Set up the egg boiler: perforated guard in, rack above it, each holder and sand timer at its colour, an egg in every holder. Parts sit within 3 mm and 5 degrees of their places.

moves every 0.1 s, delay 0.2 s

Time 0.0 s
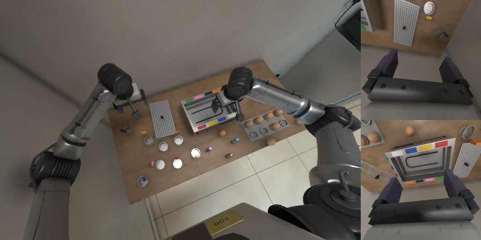C570 R549649322500600500407500463094e623613288 L450639316500600500407500463094e407614250

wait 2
L502502498500500499500
L506504496499501498500
L509507493499501496500
L513510491498501494500e506514493
L516513487498501492500e508519490
L520514484498502491500e509522488
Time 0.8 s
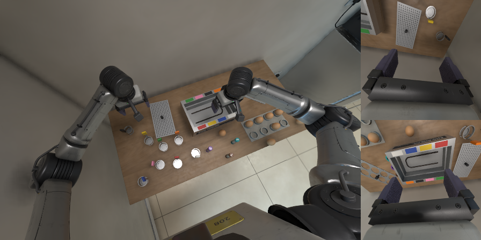C570 R549649322500600500407500463094e623612288 L454641313505600498407504464094e408618248

L522516481497502489500e509524485
L524516478496501488500e511526483
L526516476496501486500e513528479
L528516473496501485500e515529475
L529516471496500484500e517531472
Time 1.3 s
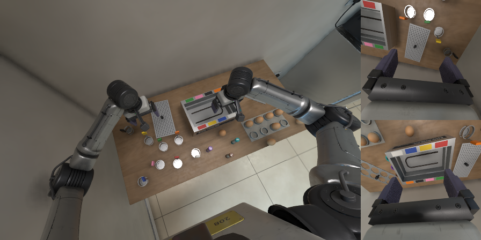C570 R549649322500600500407500463094e623612288 L466649303525596493409521466094e414630240

L529514469496499483500e519531468
L529512466495498482500e520531465
L528510465495497482500e522530461
L526508464495496482500e524529458
L524506463495495481500e525526455
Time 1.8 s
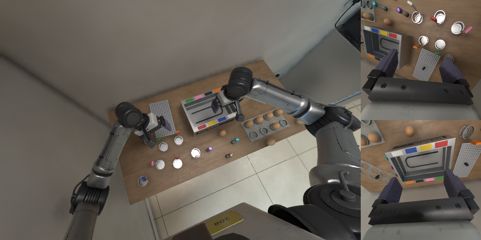C570 R549649322500600500407500463094e623613288 L481656287554583487420545461094e424646223

L522504462495494481500e526523452
L520502462495493481500e527520450
L516500463494493482500e528516449
L513499464494492483500e529511447
L511497464494491484500e529507446
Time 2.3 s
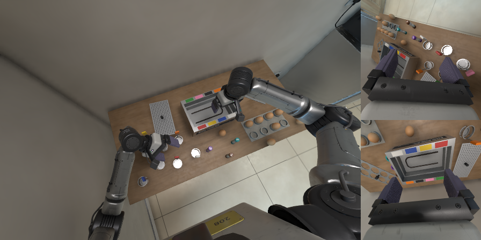C570 R549649322500600500407500463094e623613288 L491658268579560488444565448094e438658198

L509497464494490485500e528504445
L506496465494489486500e528500446
L503495466493489488500e528496448
L501495467493489489500e527492450
L500495469494489490500e525488452
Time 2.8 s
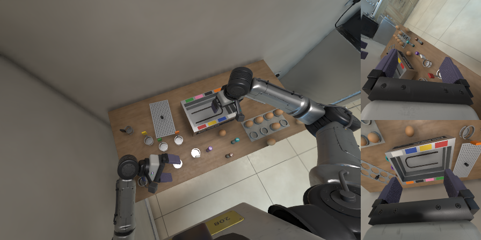C570 R549649322500600500407500463094e623612288 L496656249593536500473570433094e453659170

L499494470494489491500e524485454
L498494471494490493500e522484458
L498494473494491494500e520483461
L497494475494491494500e519482465
L497494477495492495500e517481468
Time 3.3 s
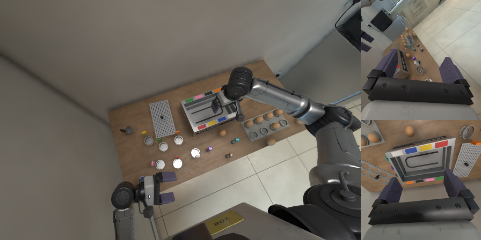C570 R549649322500600500407500463094e623613288 L495653234596523515497564423094e465651147

L497494479495492496500e515482472
L497495482495493498500e513482476
L498496484496495498500e511484480
L498496487497496498500e509486484
L498496490498496498500e507489487
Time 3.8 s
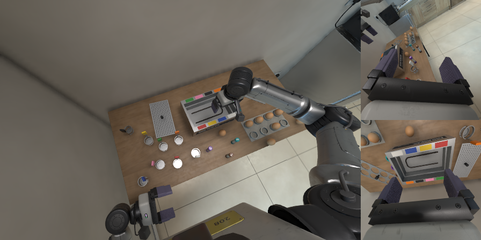C570 R549649322500600500407500463094e623612288 L493650223595519526511557418094e473642133

L498497492498497499500e506492490
L499499495
L500499498
L500499500500500500500
hold
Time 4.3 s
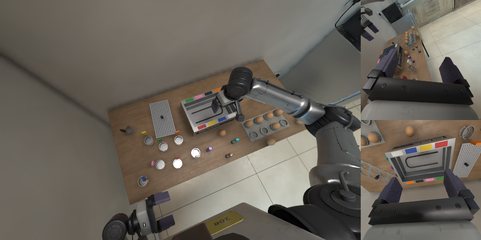C570 R549649322500600500407500463094e623612288 L493649220594518529515554418094e475638129

hold
B503500501
B513500503
B528500506
L499500503 B542500508
B554500511
